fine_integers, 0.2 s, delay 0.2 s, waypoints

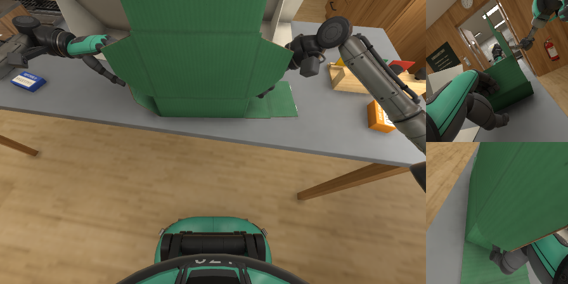R 532 -105 34, -8 14 -99, 45 89 8, 0, tips 18 37 106, 19 51 107, 7 45 63, -10 43 56, -22 42 51. L 560 242 79, -17 -63 -76, -1 77 -64, 53, tips 15 -13 124, 20 -80 125, 4 -81 125, -12 -80 122, -28 -83 110. Base. Head 0 47. Camera 189 0 392, 46 0 -89, 0 -100 0
53239,-10532,3398,-6940,-29422,-1724,0,1803,3663,10597,1937,5068,10688,653,4504,6263,-984,4302,5591,-2189,4182,5108,56018,24191,7916,-760,-27992,10041,5260,1521,-1280,12420,2046,-8018,12543,425,-8060,12518,-1216,-8049,12153,-2782,-8295,10953,0,0,0,11,8188

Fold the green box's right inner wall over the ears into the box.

53134,-10539,2481,-6909,-29394,-1683,15,2108,5777,9154,2442,3157,9220,664,4449,6277,-997,4310,5562,-2159,4189,5130,55508,17919,8016,-784,-27865,10323,5316,1510,-1301,12418,2043,-8020,12541,398,-8021,12553,-1197,-7972,12166,-2788,-8306,10951,5,1,1,29,8180
